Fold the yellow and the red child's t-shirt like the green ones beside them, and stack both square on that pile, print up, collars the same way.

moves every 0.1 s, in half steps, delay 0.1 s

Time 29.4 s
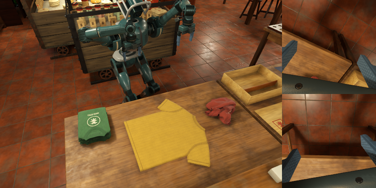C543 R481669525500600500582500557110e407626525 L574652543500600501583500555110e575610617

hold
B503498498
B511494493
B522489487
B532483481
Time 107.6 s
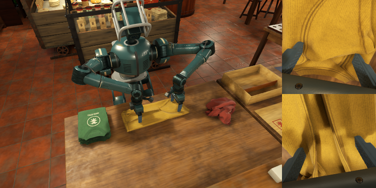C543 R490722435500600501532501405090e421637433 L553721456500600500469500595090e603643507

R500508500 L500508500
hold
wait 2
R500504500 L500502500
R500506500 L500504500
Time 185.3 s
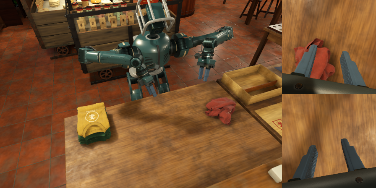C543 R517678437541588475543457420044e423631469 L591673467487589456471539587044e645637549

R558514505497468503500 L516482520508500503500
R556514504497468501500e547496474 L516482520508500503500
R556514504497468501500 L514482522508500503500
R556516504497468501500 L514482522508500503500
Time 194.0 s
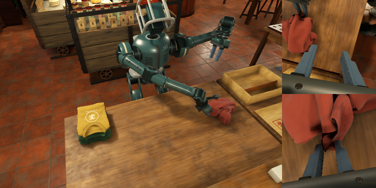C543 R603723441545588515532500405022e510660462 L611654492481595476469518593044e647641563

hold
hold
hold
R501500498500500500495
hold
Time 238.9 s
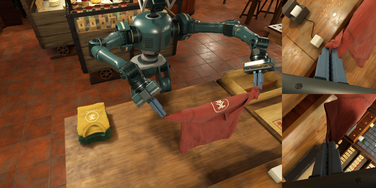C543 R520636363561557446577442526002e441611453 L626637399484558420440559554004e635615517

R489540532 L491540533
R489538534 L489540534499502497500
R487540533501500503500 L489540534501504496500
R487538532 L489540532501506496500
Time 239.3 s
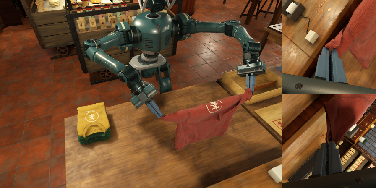C543 R517646371561558446578443526002e433613456 L623646407484558420443560556004e640618525

R489538532504498501500 L489538532501506496500
R488540536 L488540536501506496500
R487540538504498501500e474498514 L487538538502506494500
R487538538e474500514 L489540539502508494500
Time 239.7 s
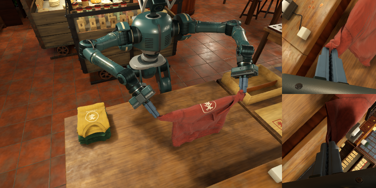C543 R515655379561560448578442526002e427614459 L620655415482559422448562559004e644620531

R487536538502498501500e474504514 L489538539501508496500
R487540540504496501500 L487538538501506496500
R487538540 L487538540502506494500e511502531
R484540541503498503500 L486538542502506494500
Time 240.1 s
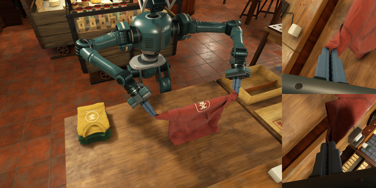C543 R512662387562561450577442526002e421615462 L618662422480561423452563562004e647622537

R486538542503498503500 L486538542502506494500
R486538542 L486540542504506495500
R485540539502498501500 L489538540503506497500
R485540539504496501500 L487538540501508496500
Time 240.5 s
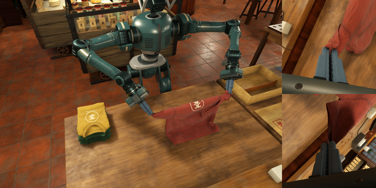C543 R509670396562562452578443526002e416618466 L615670431479563425457563565004e649624544

R487540540 L486540542502508494500
R489536540504498501500 L486540542502506494500
R487538540504498501500 L487538540501506496500
R487540540504498501500 L487540540501508496500
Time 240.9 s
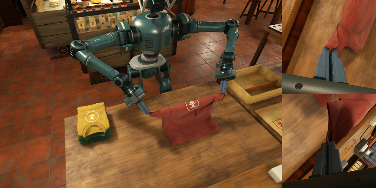C543 R506680406562564455578443526002e412621469 L611680441477564427463564568004e650627549

R487540538504496501500 L487538538501508496500
R487538538504496501500 L487540538503508497500
R485538537504498501500 L489540539504508495500
R487540538503498503500 L487540538502510494500
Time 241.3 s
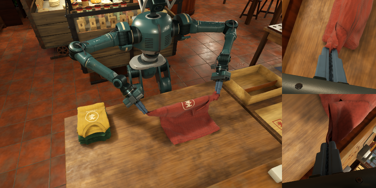C543 R503687413563566458578442526002e408624472 L609688449475566429469564570004e650630554

R487540538503496503500 L488538536501510496500
R485540537504496501500 L489540539503508497500
R485540537504496501500 L489538540502508494500e501504517
R487538538506496502500 L487538538502508494500e500502513
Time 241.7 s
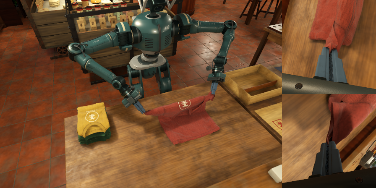C543 R500697423563568462578443526002e405628475 L606697458472568432476564573004e651632559

R487538538 L488538536503508497500
R485540537504498501500 L489540539503510497500
R485540537504496501500 L489540539502510494500
R487540538505496504500 L487540538502508494500
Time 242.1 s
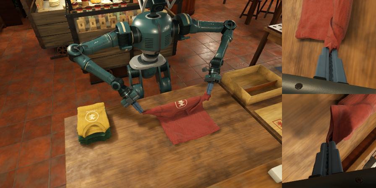C543 R497705431563570466577442526002e403631478 L603705466470570435483563576004e651633562

R488538536505496504500 L489540539501508496500
R486538535 L490538537501510496500
R486536535504498501500 L489536534503508497500
R487534532504498501500 L489534532503506497500
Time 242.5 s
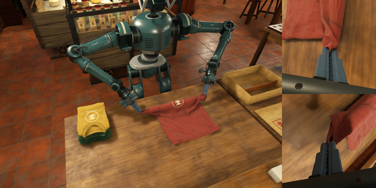C543 R494713439563571470578443526002e401633480 L601713474468571438489562577004e651635564

R492528525504498501500 L493528527501506496500
R494520519502498501500 L496520520501506496500
R495510509 L497510509
hold
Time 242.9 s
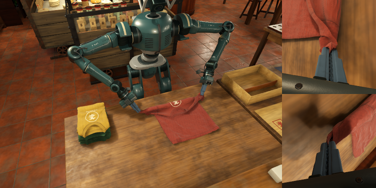C543 R493716442563572471577442526002e401635481 L600717478467572439493562578004e650636565

L500500500
R500500500
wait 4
R499502502501498503500 L499502502
R499506502 L499506502503502499500
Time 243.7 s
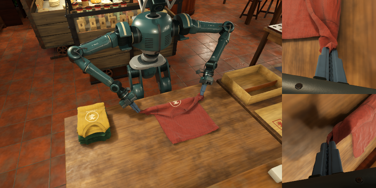C543 R493716442563572471578442526002e401635481 L600717478467572439493562578004e650636565

R497508501503498503500e501502498 L501508504504502499500
R497510503503498505500e500506500 L501510504507502498500
R498510506504496506500 L498510506507504498500
R498508506505496504510 L499508504506504500510
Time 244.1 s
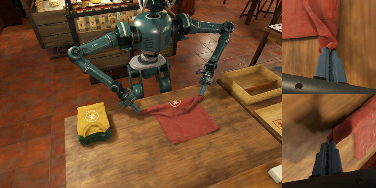C543 R493719443561575475579445526002e401635480 L600719479466575443495559581004e650636564

R497502501503496503505 L501504503504504499504
R499500502503498503505 L502500501504504499503
R498500499503498503500e499504502 L502498501
R496498499502498501515e496502505 L502498501502500501514
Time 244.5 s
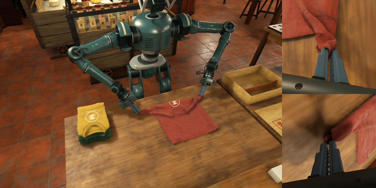C543 R492719443560577478580446527012e402635480 L600719479465577446497557582012e651635562

R494496498502498501500 L503498503502500501500
R496494499502498501508 L506496502502502501507
R496494499 L506494502502502501500
R494494498502500501504 L506492502504502501504
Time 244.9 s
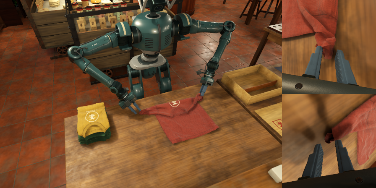C543 R491718443560577479580446527027e401634480 L601719479464577447497556583027e651634563

R491490497503498503500 L509488503506500502500
R487486494505496504503 L515486501508498503503
R484478490507496504500 L517480499512496502500
R484472486506494506503 L520472498514496503504
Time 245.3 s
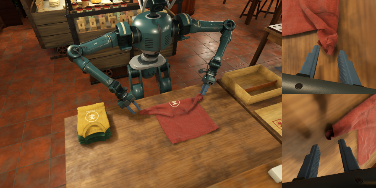C543 R489716441558579482580447527034e400632482 L603716480464579451496551586034e651632564

R484468484506494506500 L522468497511496504500
R487468483506496506503 L522468497511496504500
R492468485509498505500 L517468493511496504500
R499468485511502506500 L510468489513496504503
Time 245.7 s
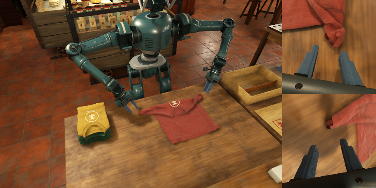C543 R486709438555583488582449527040e400631482 L608709479463583457492543590038e651630566

R507472485515514505500 L503472484513494504500
R516474484520524504500 L499474478513490504500
R527476484524528504500 L494474473515490505500
R535474482524530504503 L492474468515490505500
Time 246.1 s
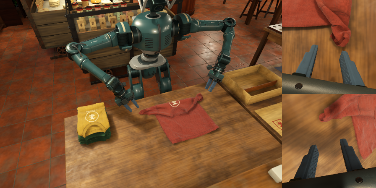C543 R488703435551586493586450510040e403628477 L609703475462585464485533593041e651628560

R544474483524530504500 L485476463513490504500
R552474484524530504500 L480474459513490504503
R559474480524528504500 L477474454516490503500
R566476480524528504500 L475474449516490503500
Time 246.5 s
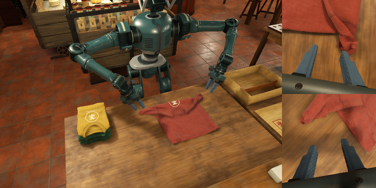C543 R498697431547588498587453482043e412625468 L605698467462588471478522595044e650625548

R570478481524528504500 L471478448513490504500
R566478484520526503500 L470480452511490504500
R557482487516520503500e553484467 L475484460509492503500
R543488491512514502500e544484477 L480488470506496502500
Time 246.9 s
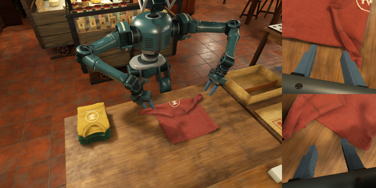C543 R514692427544590504581462456043e426622458 L599693455461590478470510595044e646623535

R523494495e523492489 L489494484504498501500
R507498498
hold
hold
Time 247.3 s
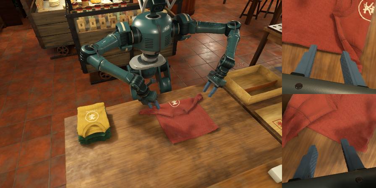C543 R517691426544590505580463453043e429621457 L597692453461590479469509595044e645623532

hold
L500500500
R499502502502504501500 L500502500500498500500
R503504503503510503500 L496504499501496498500
R506508506505516504500 L494508500503496497500
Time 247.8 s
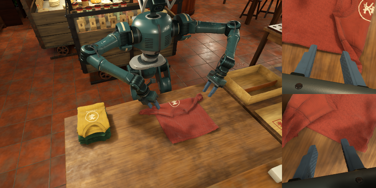C543 R517692426544590505579464451043e429621457 L597692453461590479468509594044e645623532

R508512509506522506500 L491510501505494497500
R509514510506526506500 L489514503506492496500e492490485
R511514510508530507500 L487516502506490494500
R511516512509532510500 L485516501506490494500
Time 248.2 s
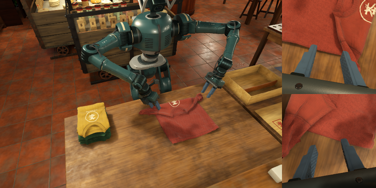C543 R519694428540591502571470436043e432619455 L595694453465592480463506593044e643621529

R511518512509532510500 L485516501508490496500
R513516513509532510500 L487516502508492496500
R511516512508530507500 L487518502506492494500
R511516512508530507500 L485518501506490494500
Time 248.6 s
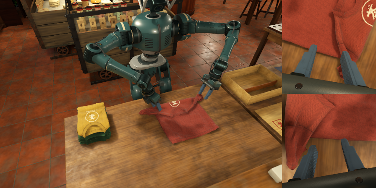C543 R521698431534594500555480419043e437617453 L592698454470594483457503590044e641620525

R511516512509532510500 L485514501508490494500
R513516513509532510500 L487516502508490494500
R511516512510532508500e530488493 L487516500506490494500
R511516512510532508500 L485516501506490496497
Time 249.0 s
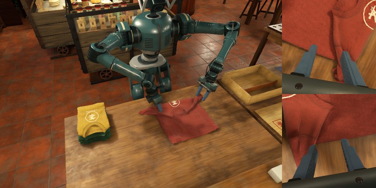C543 R524701433528596499536489407043e444615452 L589702454475596486450500587044e638619520

R511514510509532510500 L485516501506490496500
R511516512509532510497 L487516502508490494500
R511516512508532507500 L487516502508492494500
R511516512508532507500 L485516501506492494500
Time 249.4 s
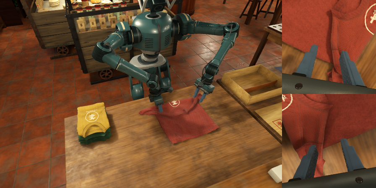C543 R526705436521598500510498400040e450615450 L585706454481598490443497582041e635619515

R513516513509530510500 L485516501506490494500
R513516513509530510500 L487516500506490496500
R509516511508528507500 L489516501506492496500
R507512511507524504500 L489512503506492496500
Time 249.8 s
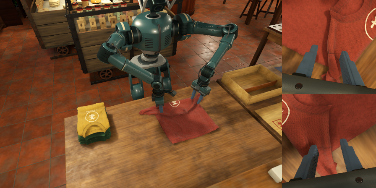C543 R528709439515599503487505401040e457615449 L582709454485599493438496578041e631620511

R506510506505520504500 L491508501505494497500
R505506504503512503500 L494506500
hold
hold
